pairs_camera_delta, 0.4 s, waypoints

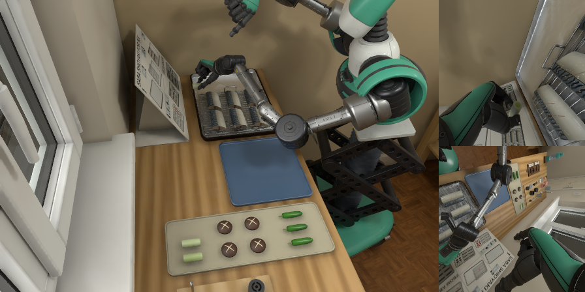R 33 -389 1076, -69 32 65, 12 94 -33, 72, tips 15 -12 123, 15 105 124, 6 43 74, -10 40 66, -21 40 59. L -77 -243 1403, -63 60 49, 16 72 -67, 8, tips 15 -31 124, 15 -62 125, 7 -45 63, -10 -43 56, -22 -42 51. Base. Camera 890, 0 -72 -70

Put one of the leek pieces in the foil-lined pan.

L: position x=+1 y=-74 z=+76 rotation rx=+1.1 ry=+0.1 rz=+0.6 grip=-8 thumb thumb_x=+1 thumb_y=-9 thumb_z=-2 index index_x=+1 index_y=+10 index_z=-3
